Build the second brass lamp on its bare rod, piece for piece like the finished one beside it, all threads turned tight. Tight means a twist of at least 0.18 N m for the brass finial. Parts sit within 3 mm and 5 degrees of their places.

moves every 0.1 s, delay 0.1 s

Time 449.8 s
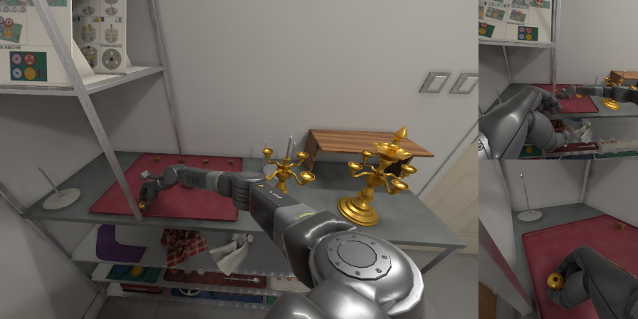C534 R403642376459582461431500572017t515524624i516567626m507544570r490540562l479540556e508588342 L398556280565571525516520403040t515480624i521426625m504426625r488425622l473423609e377563175 E453533

Rm500500497l500500498
hold
Rm500500497r500501497l500501498
hold
R502499500t501512497m500500497l500501498
hold
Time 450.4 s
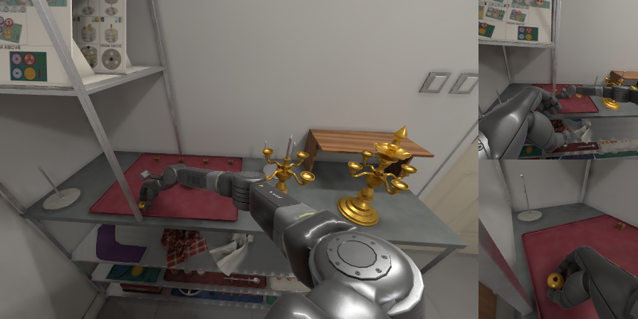C534 R403642376459582461431500572017t515523625i516567626m507544565r490541558l478541552e508588342 L398556280565571525516520403040t515480624i521426625m504426625r488425622l473423609e377563175 E453533

Rm500501498r500501499l500501499
hold
hold
R501492500r500501499
R501486500
R501477499500501501500e507488507
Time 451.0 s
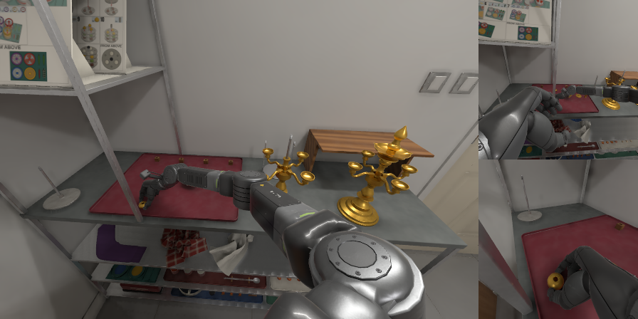C534 R403639377459582461431500572018t515524624i515567626m507545562r490543556l478542551e509587342 L398556280565571525516519403040t515480624i521426625m504426625r488425622l473423609e377563175 E453533

R502471499499502500500e508483509
R502460502500504500500e510478510
R504455506500506500500e510476510
R510458516500507500500e510478509
R515464527500507500500e509482506
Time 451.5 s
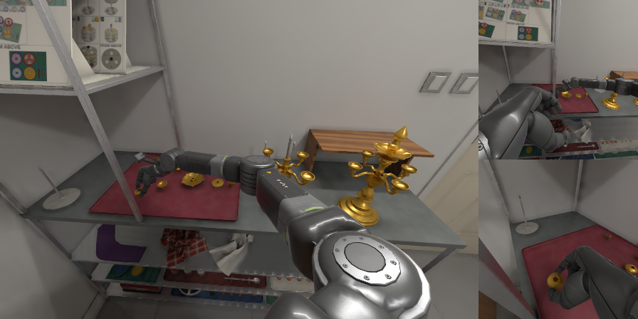C534 R405620380455582464438500578018t515524624i515567626m507545562r490543556l478542551e515576348 L398556280565571525516520403040t515480624i521426625m504426625r488425622l473423609e377563175 E453533

R521469534500507500500e509485505
R525469536499508500500e511485505
R530466529499508500500
R534462521500509500500
R537459509500508500500
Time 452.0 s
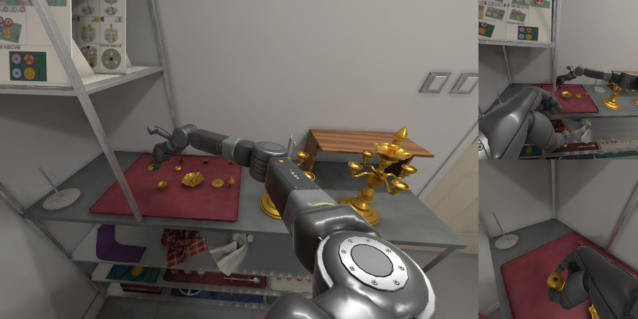C534 R419603396450582471450501586018t515524624i515567626m507545562r490543556l478542551e524568351 L398556280565571525516519403040t515480624i521426625m504426625r488425622l473423609e377563175 E453533

R538458500500508500500
R540459496500508500500
R542463495500508500500
R546467494500507500500e542486497
R548472493499507500500e543488494
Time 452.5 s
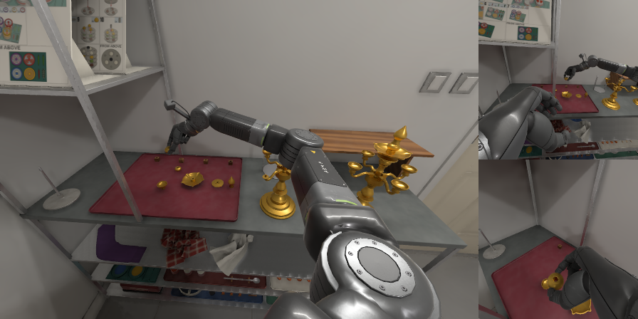C534 R440584396446582479463500593018t515524624i515567626m507545562r490543556l478542551e546560351 L398556280565571525516519403040t515480624i521426625m504426625r488425622l473423609e377563175 E453533

R551478492499507500500e544492491
R553483491499508499500e547494487
R553485491500507499500
R554486490500507500500
R553487490499507500500
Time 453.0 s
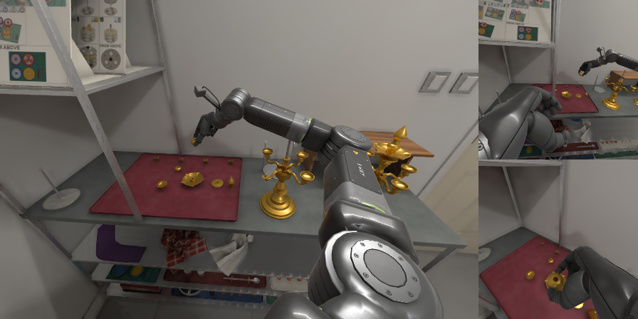C534 R467575392444582487477500597018t515524624i515567626m507545562r490543556l478542551e571557344 L398556280565571525516519403040t515480624i521426625m504426625r488425622l473423609e377563175 E453533

R554488490499507499500
R554487491500507499500
R554486491500507500500
R553484491499507500500
R551483491499507499500
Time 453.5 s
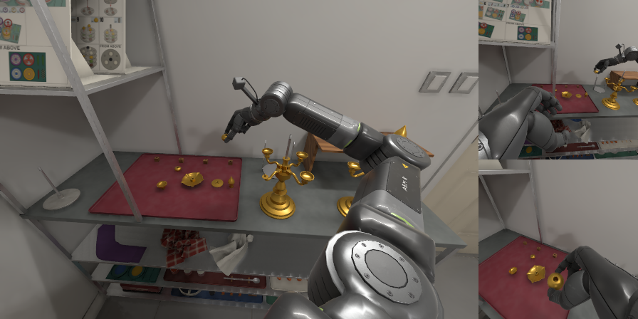C534 R496568388442581494491501600018t515524624i515567626m507545562r490543556l478542551e591557329 L398556280565571525516519403040t515480624i521426625m504426625r488425622l473423609e376563175 E453533

R551481491500507499500
R551479491500507500500e523506474
R550478492499508500500
R549479492499508500500
R544485493500506499500t502512497i501488497
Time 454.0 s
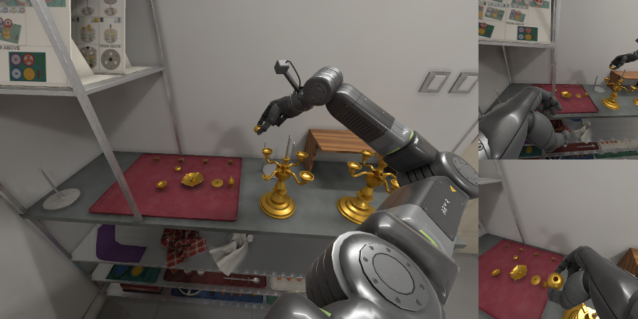C534 R523558383442581502506502600018t515524624i515567626m507545562r490543556l478542551e602559315 L398556280565571525516520403040t515480624i521426625m504426625r488425622l473423609e376563176 E453533

R538491494500505499500
R534498495500505500500
R531502495500505500500
R525504495500504499500
R517503497e505505489
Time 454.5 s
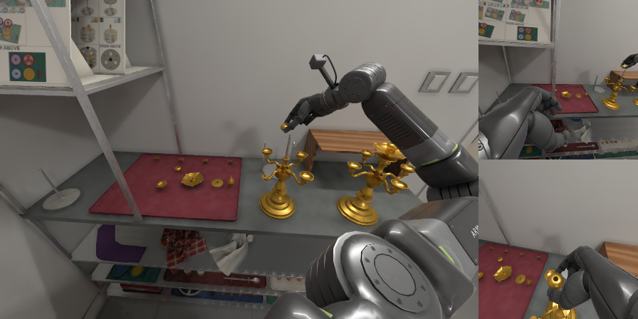C534 R541557381443582508515501599018t516524624i515567625m507545562r490543556l478542551e609561303 L398556280565571525516520403040t515480624i521426625m504426625r488425622l473423609e376563176 E453533

R508501499499501500500e502505496
hold
hold
hold
hold
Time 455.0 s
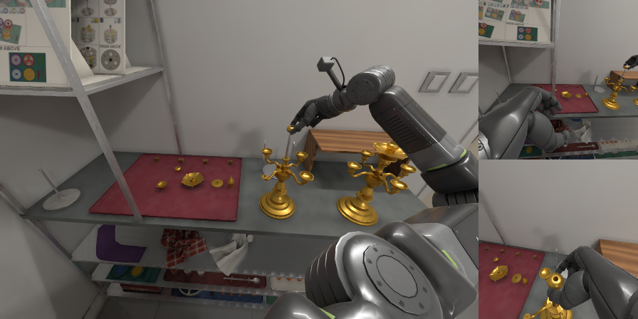C534 R543558381443582507516502599018t516524624i515567625m507545562r490543556l478542551e609563302 L398556280565571525516520403040t515480624i521426625m504426625r488425622l473423609e376563176 E453533

hold
R498499499
R496499499
hold
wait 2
R499501500501500499500
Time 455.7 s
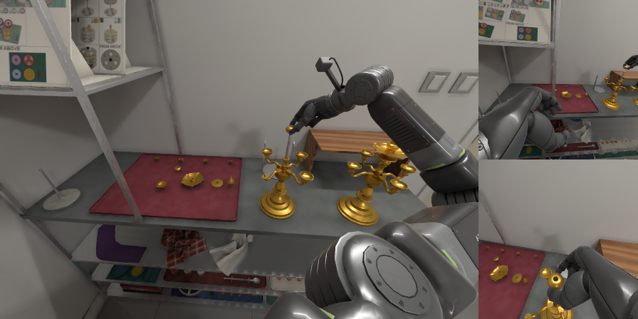C534 R543558381443582507516502599018t516524624i515567625m507545562r490543556l478542551e609562303 L398556280565571525516520403040t515480624i521426625m504426625r488425622l473423609e376563176 E453533

R499503500t500512498
R499504499500500499500
R499504499500500499500
R499504500
R499504500
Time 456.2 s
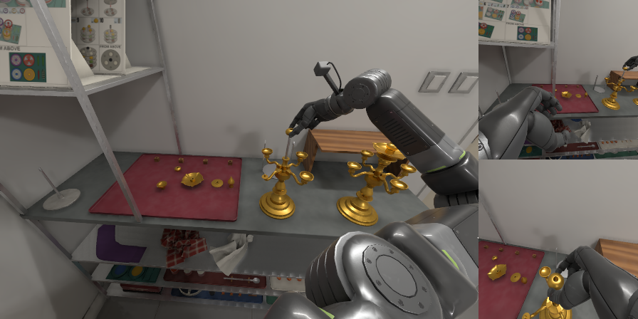C534 R543561381444583508516501599018t515523624i515567625m507545562r490543556l478542551e610563301 L398556280565571525516520403040t515480624i521426625m504426625r488425622l473423609e376563176 E453533

hold
R499500499
hold
hold
R498504500
R498510500
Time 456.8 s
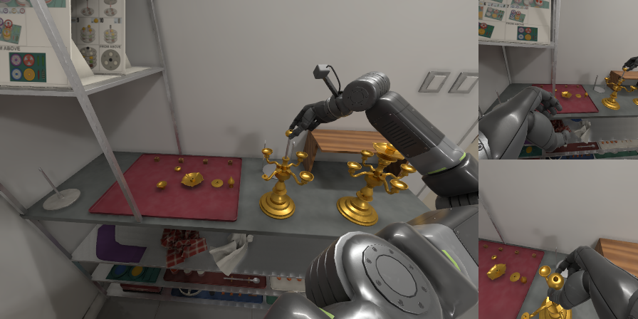C534 R543562381444583508516501599018t515523624i515567625m507545562r490543556l478542551e610563301 L398556280565571525516520403040t515480624i521426625m504426625r488425622l473423609e376563176 E453533

R499518499
R499526499
R499532499
R499533499e504506489
R499526499e502507491 Le500502501
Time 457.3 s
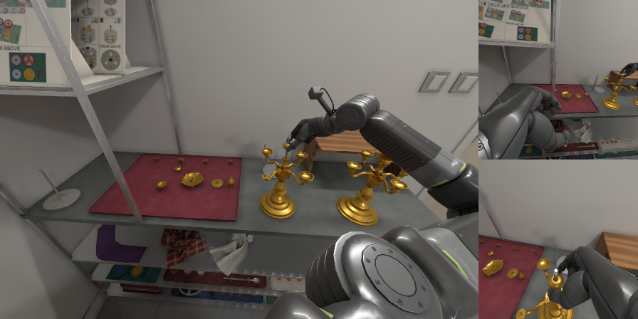C534 R543576381444583508516501599017t515524624i515567625m507545562r490543556l478542551e612564294 L398555280565571525516520403040t515480624i521426625m504426625r488425622l473423609e376563176 E453533

R499518500
R499511500
R499508499t500509498i501491498
R498503499t500503499i500497499
Rt500499500i500501500
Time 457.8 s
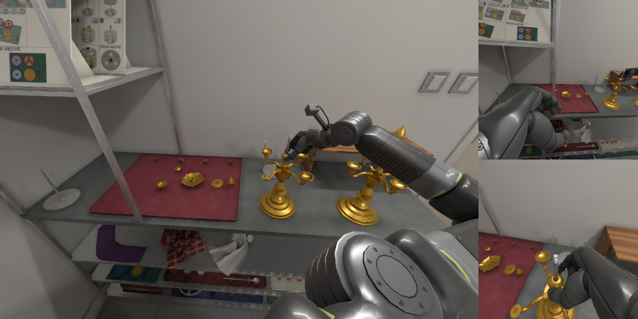C534 R543583381444583508516501599018t515523624i515568625m507545562r490543556l478542551e612566292 L398556280565571525516520403040t515480624i521426625m504426625r488425622l473423609e376564176 E453533

Rt500499500i500501500
Rt500498500i500501500
R499499500t500497500i500502500
Rt500494500i500507500m500499502r500499501l500499501
Rt500496500m500499506r500497503
Rt500498500m500500507r500498506l501498505
Rm500500506r500499504l501499503
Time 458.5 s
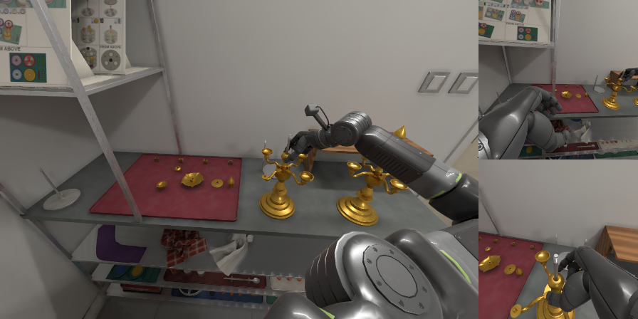C534 R543583381444583508516501599028t515517624i514576626m507544568r490540559l478540553e612566293 L398556280565571525516520403040t515480624i521426625m504426625r488425622l473423609e376564176 E453533

Ri501500500m499500505r500500503l500499503
Rm499499505r500500502l500499504
hold
Rr500500502l501500503
Rr500500502
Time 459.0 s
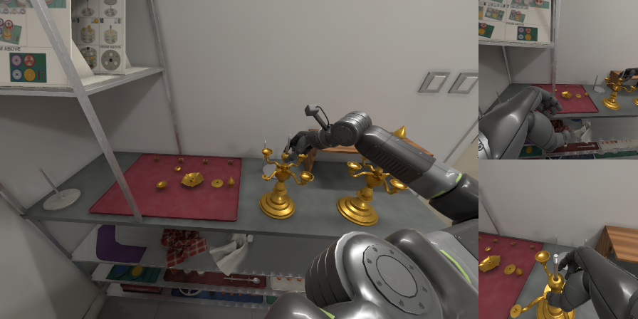C534 R543583381444583508516501599027t515517624i515576626m506543574r490540564l479539559e612566293 L398556280565571525516520403040t515480624i521426625m504426625r488425622l473423609e376564176 E453533

Rr500500502
R503497499r500500502l500500501
R508493498
R515487497
R520483496t500503500i499497500
R519483492500501499500i500497500
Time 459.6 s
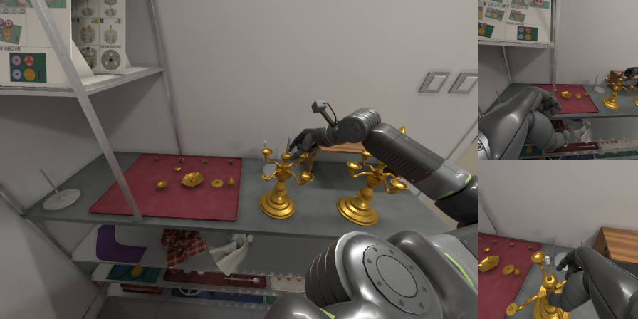C534 R549579380444583508516501599027t515518624i515576626m506543574r490540566l479539560e613566289 L398556280565571525516520403040t515480624i521426625m504426625r488425622l473423609e376564176 E453533

R512485486499501498500t501507499i501493499m500500499r500500499l500500499
R500488475498502496500t500503500i500497500m501500500r499500500l501500500e502501490
R489491467498503494500t500503499i500495499l500500499e502498491
R477493468498504493500t499499500i499500500m500500501r500500501l500500501
R467494474497504493500t500499500
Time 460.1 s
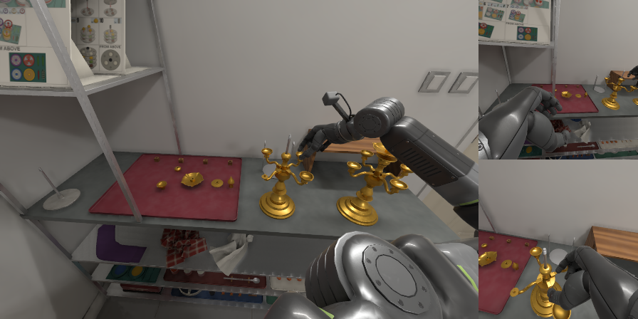C534 R548573367451587509521502598018t515523624i515570625m507543574r490540566l478539559e614564285 L398556280565571525516520403040t515480624i521426625m504426625r488425622l473423609e376564176 E453533

R456497485496505493500t500499501
R449499496496505492500
R446501507496505491500l500500499
R447502515496505491500e458490578
R452504525496505491500e451500574
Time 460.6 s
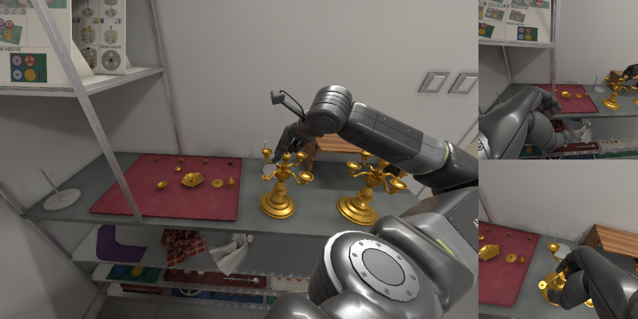C534 R524573366466594506530505595020t515522625i515571625m506543574r490540566l478539560e603554314 L398556280565571525516520403040t515480624i521426625m504426625r488425622l473423609e376564176 E453533

R459506534497505492500
R467507541497505492500
R472508545497505492500
R474508546497505492500
R472508545497505491500
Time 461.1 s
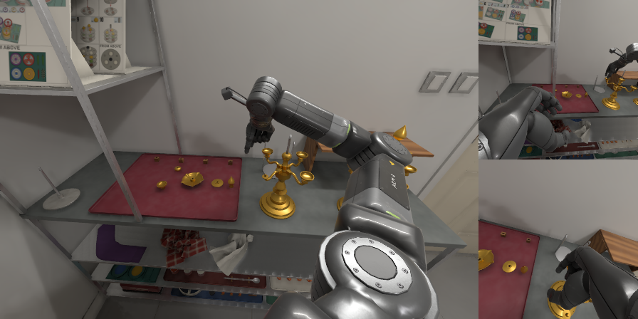C534 R507577387480598502540506591020t515522625i515571625m506543574r490540566l478539559e577558340 L398556280565571525516520403040t515480624i521426625m504426625r488425622l473423609e377563176 E453533

R467507542498505491500e443502527
R461505538498505491500
R457502531498505492500
R455503526498505492500
R457509521499505492500
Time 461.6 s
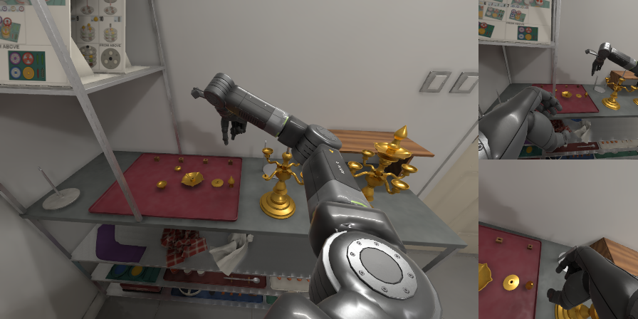C534 R487581406496600496549506587020t515522625i515571625m506543574r490540566l478539559e543558351 L398556280565571525516519403040t515480624i521426625m504426625r488425622l473423609e377563176 E453533

R464518517498505491500
R475530512498505491500
R486540508498505492500
R494548504498505492500
R499549502498504493500e483516495
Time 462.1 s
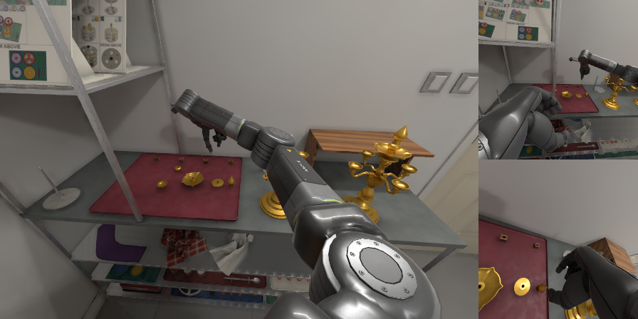C534 R476599411511599490558502581020t515522625i515571625m506543574r490540566l478539559e520562351 L398556280565571525516519403040t515480624i521426625m504426625r488425622l473423609e377563175 E453533

R501542501499503495500
R501533500
R500525499
R501521499
R501525499
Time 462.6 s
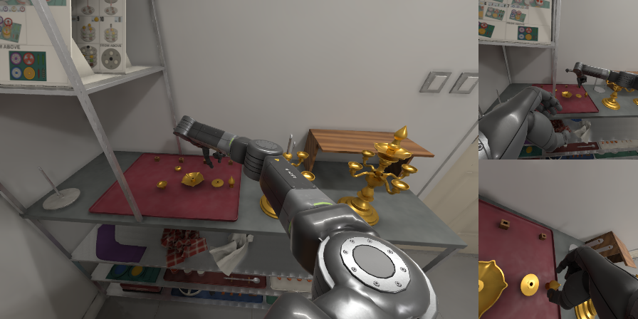C534 R475617412515598488560500580020t515522625i515571625m506543574r490540566l478539559e517569349 L398556280565571525516520403040t515480624i521426625m504426625r488425622l473423609e377563175 E453533

R501531499
R501526499
R501517499
R500508499
hold
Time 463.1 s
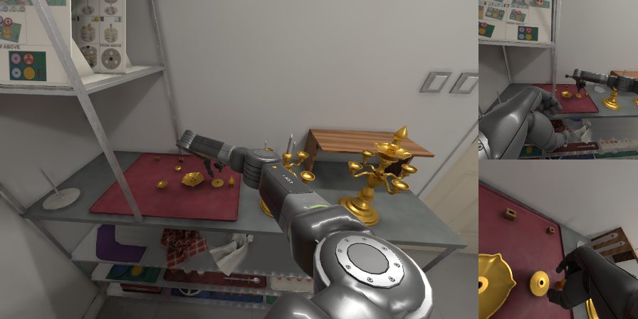C534 R476629412515598489560500580020t515522625i515571625m506543574r490540566l478539559e516575348 L398556280565571525516519403040t515480624i521426625m504426625r488425622l473423609e377563175 E453533

hold
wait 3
R503498499
hold
R502499499
hold
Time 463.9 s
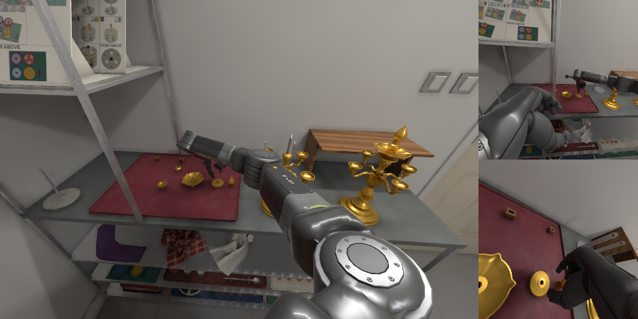C534 R476628412515598489560500580020t515522625i515571625m506543574r490540566l478539559e517575348 L398556280565571525516519403040t515480624i521426625m504426625r488425622l473423609e377563175 E453533

hold
R501503499
R501509499
R501517499
R500521499
R500520499
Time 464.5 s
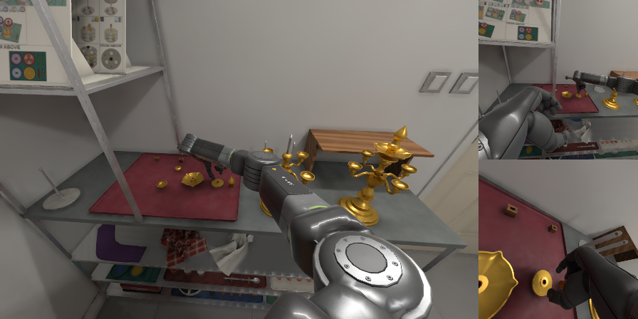C534 R476634412515598489560500580020t515522625i515571625m506543574r490540566l478539559e515578347 L398556280565571525516519403040t515480624i521426625m504426625r488425622l473423609e377563175 E453533

R501516499
R501509499
hold
R500499499500500500500
Rt500504500i500498500
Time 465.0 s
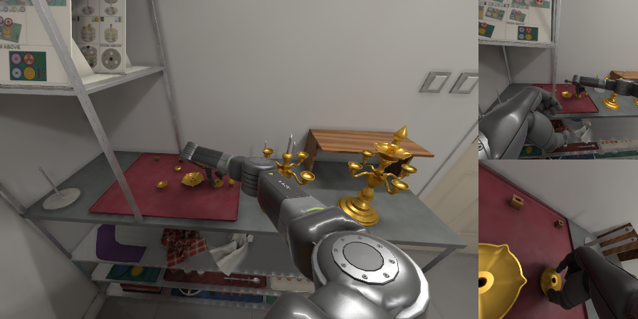C534 R476640412515598489560500580020t515522625i515571625m506543574r490540566l478539559e514580346 L398556280565571525516520403040t515480624i521426625m504426625r488425622l473423609e377563176 E453533

Rt500506500i500496500
Rt500506500i500495500
R501500499t500500499i500495500
Ri500494500
Rt500498500i500493500
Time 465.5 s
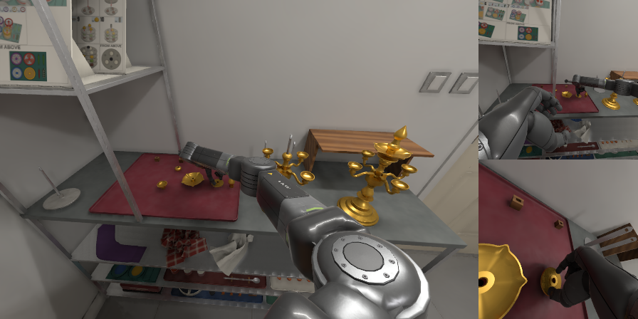C534 R476639412515598489560500580016t515526624i515569626m506543574r490540566l478539559e514580347 L398556280565571525516520403040t515480624i521426625m504426625r488425622l473423609e377563176 E453533

Ri501493499
Ri501491499
Ri501491499
hold
Ri501491499
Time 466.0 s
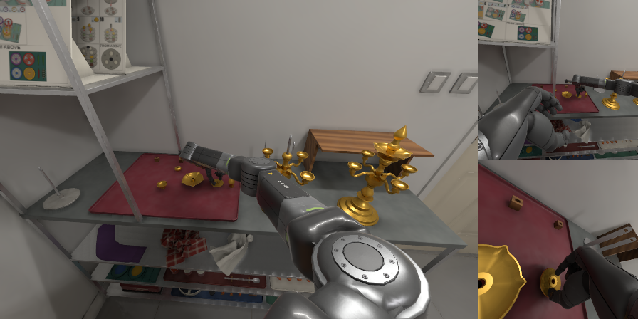C534 R476639412515598489560499580015t515524625i515565626m506543574r490540566l478539559e514580347 L398556280565571525516520403040t515480624i521426625m504426625r488425622l473423609e377564176 E453533

Ri501491499
Ri501491499
Ri501490499
Ri502489499
Rt501505499i502491497
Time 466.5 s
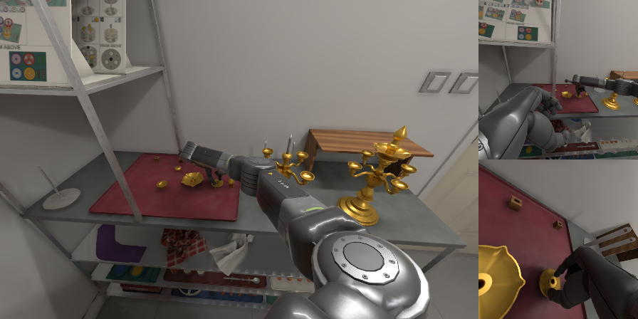C534 R476639412516598489560499580013t515523625i515561627m506543574r490540566l478539559e514580347 L398556280565571525516520403040t515480624i521426625m504426625r488425622l473423609e377564176 E453533

Rt501510498i502487496m500500497r500500498l501500498
Rr500500497
Rt500506499m500500497r500500497l501500497
Rm500500497r500500497
Rm500500497r500500497l500500498
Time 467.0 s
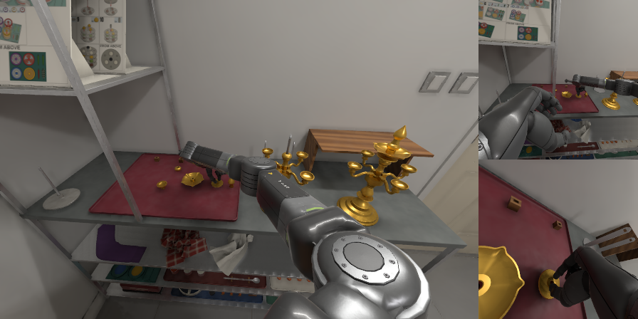C534 R476639412516598489561499580002t515533623i516556626m506543571r490540563l479539557e514579347 L398556280565571525516520403040t515480624i521426625m504426625r488425622l473423609e377564176 E453533

Rm500500497l500501498
Rt500501500i501491497m500500497r500501498
R498503496m500501498l500501499
R494503493t500501500r500501499l500501499
R489504489499498500500t500501500i501492498r499501499
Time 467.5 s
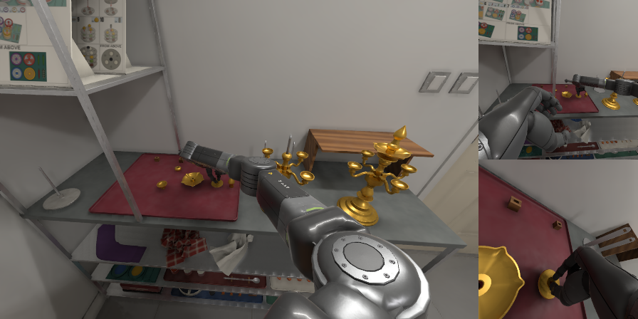C534 R476639412516598489561499580000t515534623i516554626m506544567r490541560l479540554e514579347 L398556280565571525516519403040t515480624i521426625m504426625r488425622l473423609e377564176 E453533

R483504484499497501500e496500499
R480504482499496501500t500501500i502489497
R479504482499496500500t500502500i502488496
R480504483498496500500
R484502486499497500500
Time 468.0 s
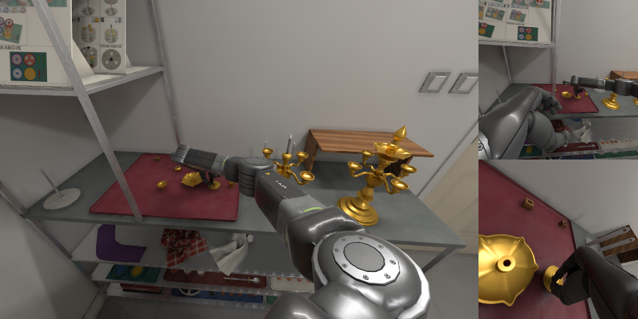C534 R467640405516598490556499583000t515535623i517547624m506544567r490541559l478541554e511580346 L398556280565571525516519403040t515480624i521426625m504426625r488425622l473423609e377564176 E453533

R492498492t500501500i500499500
Rt500502501i500503501m500499508r500499507l501498506
Rt500503501
R501499499t500504501i500502501
Rt500506500
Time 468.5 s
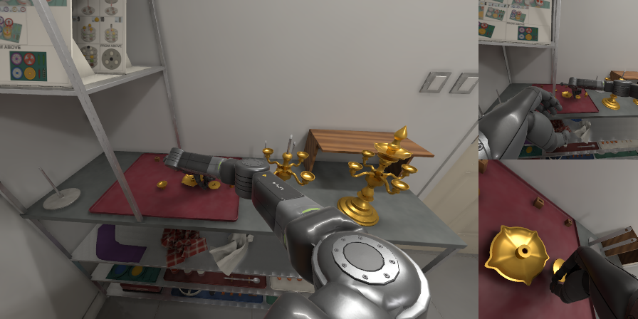C534 R464640402516598490555500584000t515536625i518548625m506543574r490540566l479539559e510580345 L398556280565571525516520403040t515480624i521426625m504426625r488425622l473423609e377563176 E453533

Rt500507500
Rt500503499i500497499m500500499 L501499499
R497499496500499500500t501505498i501493498m500500497r500500497l500500498
R491499492500498501500t501503498i501494498l500500497
R486499488500498501500m500500497r500500497
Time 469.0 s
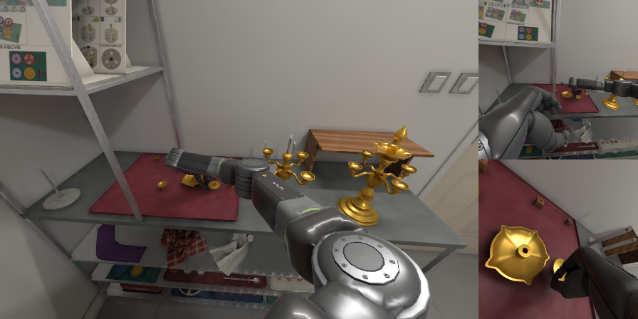C534 R463640401516598490554500584000t515539625i517551625m506543573r490540565l479539559e509581345 L398556280565571525516519403040t515480624i521426625m504426625r488425622l473423609e377563175 E453533

R484499486500497500500m500500497r500500497l500501498
R483499485500497500500r500501498l500501498
R483499485500497500500m500500498r500501498
R483499485500497500500
R482499485500497500500t500504499
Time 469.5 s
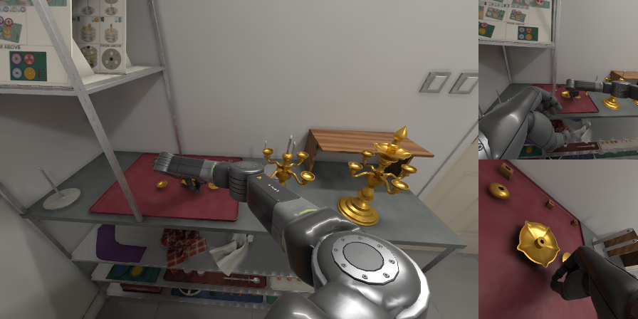C534 R454640394516598491550500587000t515539624i517550625m506543569r490541561l478540555e504582343 L398556280565571525516519403040t515480624i521426625m504426625r488425622l473423609e377563176 E453533

R482499485500497500500
R483499485500497500500i500497499
R485499487500497500500
R488499489
R494499494500499500500
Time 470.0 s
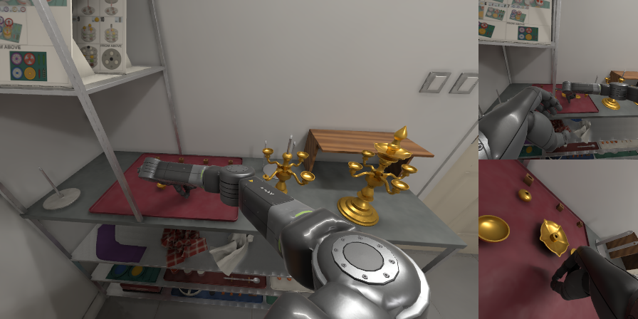C534 R445640387517598491545500589000t515539624i517551625m506543568r490541561l478540555e498582340 L398556280565571525516520403040t515480624i521426625m504426625r488425622l473423609e377563176 E453533

R498499498
R501499500
hold
Rt501503499
Rt500499499i500502500m500500501r500500501l501500501
Rt500490500i499513502m500500503r500500502l500500502
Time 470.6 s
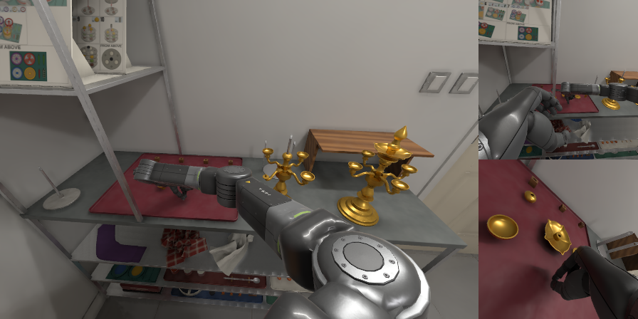C534 R443640386517598491544500590000t515539624i517551625m506543569r490541561l478540555e498582339 L398556280565571525516520403040t515480624i521426625m504426625r488425622l473423609e377563175 E453533

Rt500483500i498520500m500500505r500501503l500500503
Ri498518500m500500505r500500502l500500502
Rm500500502r500500502l500500502
Rm500500501
Rr500499501
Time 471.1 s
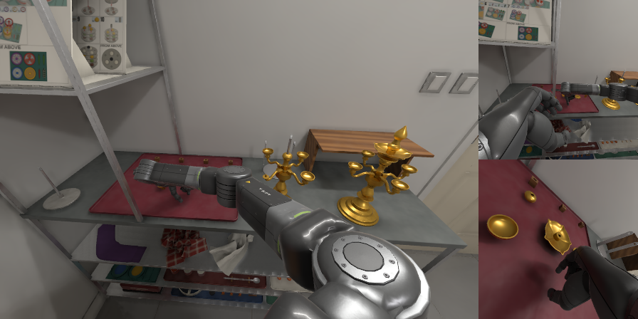C534 R443640386517598491544500590020t515522624i515572626m506543574r490541565l478540559e498582339 L398556280565571525516520403040t515480624i521426625m504426625r488425622l473423609e377563176 E453533

Rr500499501l501499501
hold
Rr500500501
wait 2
R501493499
R502486500
R504478502501502502500t500501500e506489507
R507474504502505504500e509487509
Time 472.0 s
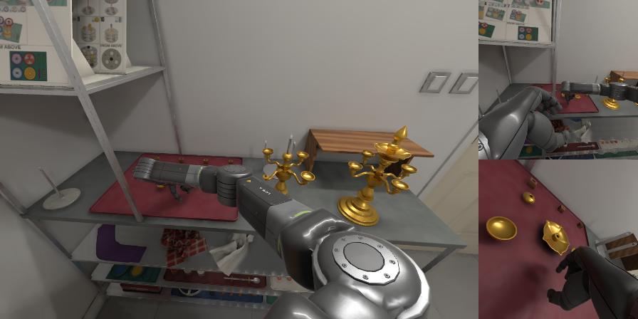C534 R444637386517598492544500590021t515522624i515572626m506543574r490540566l479539560e499580341 L398556280565571525516520403040t515480624i521426625m504426625r488425622l473423609e377564176 E453533

R513476509504509505500
R518482512505513507500
R521486513506515508500
R520488513506514508500
R517490512505512507500
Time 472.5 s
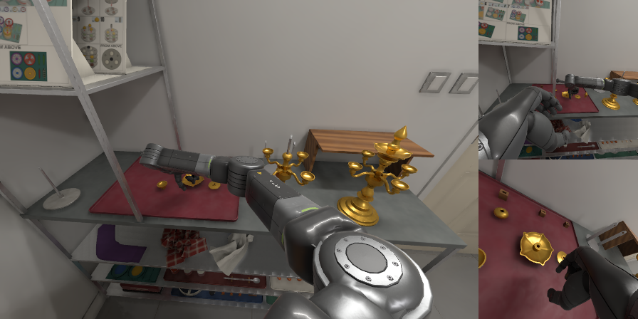C534 R451627392504600498562499579020t515522624i515572626m506543574r490540566l479539560e509577345 L398556280565571525516520403040t515480624i521426625m504426625r488425622l473423609e377563175 E453533

R514492509504510506500
R509494505503507504500
R506496503501504502500
hold
hold
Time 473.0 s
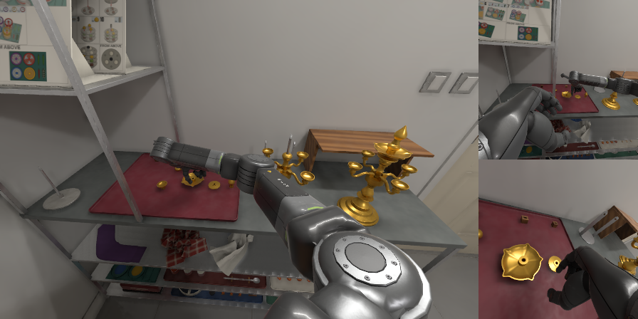C534 R455624396496600504572500569020t515522624i515572626m506543574r490540566l479539560e512577347 L398556280565571525516519403040t515480624i521426625m504426625r488425622l473423609e377564176 E453533

hold
R500499499 B500500499
R496499498 B500500497
R492499497501498500500 B500500493
R488498496501497500500 B500500489
R485498495500497501500 B500501486
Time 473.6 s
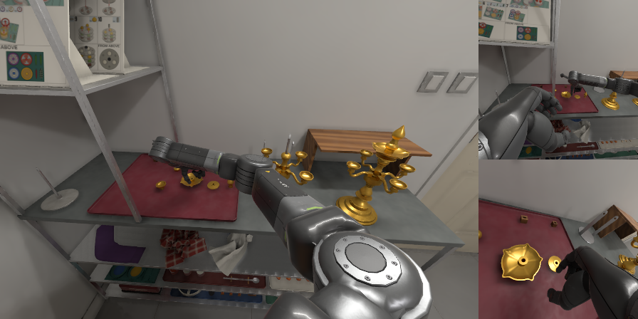C534 R453624395497600504571500571020t515522624i515572626m506543574r490540566l479539560e510577346 L398556280565571525516520403040t515480624i521426625m504426625r488425622l473423609e377563176 E453533

R481499494500497501500 B500501483
R479499492500496500500 B500500481
R477499491500496500500 B501500479
R477499491500496500500 B501501479
R477499491500496500500 B500501478
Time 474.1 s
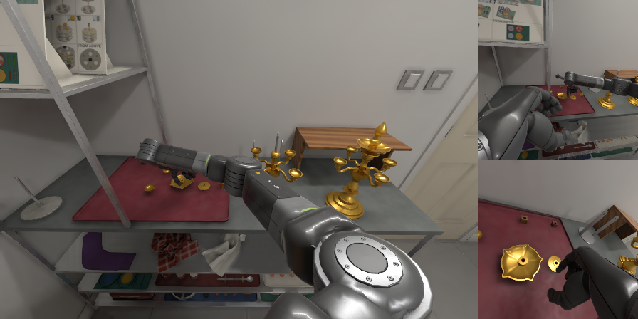C534 R442624392496600503566500575020t515522624i515572626m506543574r490540566l479539560e501577342 L398556280565571525516520403040t515480624i521426625m504426625r488425622l473423609e377563177 E453533

R477499490500495500500 B500500479
R479498490501496500500e482494490 B500500480
R482498492501496501500 B500501482
R484499493500497501500 B500501484
R487500493500498500500 B500500487
